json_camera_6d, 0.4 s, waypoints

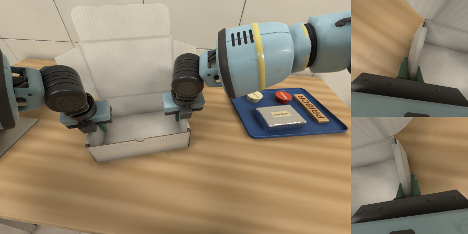R 15 0 537, -6 43 90, 98 -14 14, 9. L -235 36 504, -7 43 90, 98 -14 14, 10. Base. Head -10 45. Camera 1202, 0 -71 -71
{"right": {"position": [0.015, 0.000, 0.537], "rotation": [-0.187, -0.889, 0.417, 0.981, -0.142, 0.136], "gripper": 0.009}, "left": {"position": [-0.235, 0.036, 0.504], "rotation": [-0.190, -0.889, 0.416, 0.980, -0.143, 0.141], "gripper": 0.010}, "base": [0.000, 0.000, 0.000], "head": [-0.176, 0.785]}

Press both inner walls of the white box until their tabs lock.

{"right": {"position": [0.014, 0.002, 0.540], "rotation": [-0.187, -0.896, 0.402, 0.980, -0.145, 0.133], "gripper": 0.049}, "left": {"position": [-0.234, 0.046, 0.516], "rotation": [-0.190, -0.893, 0.409, 0.980, -0.144, 0.140], "gripper": 0.034}, "base": [0.000, 0.000, 0.000], "head": [-0.176, 0.785]}
